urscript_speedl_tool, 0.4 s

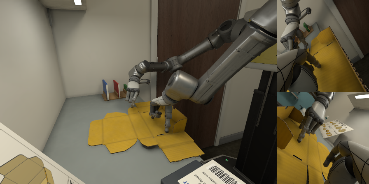R -39 318 683, -18 91 -36, 0 -37 -93, 33, tips 14 14 123, 17 80 123, 7 47 80, -11 44 71. L 87 330 541, -9 100 -2, 43 2 -90, 72, tips 9 9 132, 16 -111 134, 7 -47 80, -11 -44 71. Base. Camera 343, -1 32 95, 100 2 0

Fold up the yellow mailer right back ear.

speedl(in_tool([-0.001, 0.032, -0.037, -0.22, 0.00, -0.01]), a=5) # right
rq_move(212) # right
set_thumb([0.002, 0.013, -0.004]) # right
set_index([0.000, 0.000, 0.000]) # right
set_middle([0.000, 0.000, 0.000]) # right
set_ring([0.000, 0.000, 0.000]) # right
speedl(in_tool([0.000, 0.000, 0.000, 0.00, 0.00, 0.00]), a=5) # left
rq_move(114) # left
set_thumb([0.000, 0.000, 0.000]) # left
set_index([0.000, 0.000, 0.000]) # left
set_middle([0.000, 0.000, 0.000]) # left
set_ring([0.000, 0.000, 0.000]) # left
set_base([0.000, 0.000, 0.000])
